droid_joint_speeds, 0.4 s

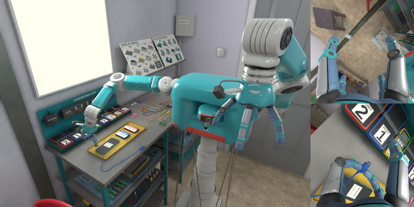R joints 44 88 -59 94 -112 82 24, 407 -618 79, -1 -43 -90, -100 4 0, 7, tips 0 -10 110, 75 0 122, 0 10 110, -76 0 122. L joints 127 34 -104 27 -52 114 -70, 539 219 486, 0 -1 -100, 0 -100 1, 126, tips 0 73 123, 73 0 123, 0 -73 123, -73 0 123. Torso joints 508. Base. Camera 984 247 741, -76 -49 -42, -54 84 -2

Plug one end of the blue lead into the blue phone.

[-0.02, -0.02, -0.01, -0.04, -0.01, -0.03, -0.02, 1.00, 0.000, 0.000, 0.000, 0.000, 0.000, 0.000, 0.000, 0.000, 0.000, 0.000, 0.000, 0.000, 0.00, 0.00, 0.00, 0.00, 0.00, 0.00, 0.00, 0.00, 0.000, 0.000, 0.000, 0.000, 0.000, 0.000, 0.000, 0.000, 0.000, 0.000, 0.000, 0.000, 0.000, 0.000, 0.000, 0.000]
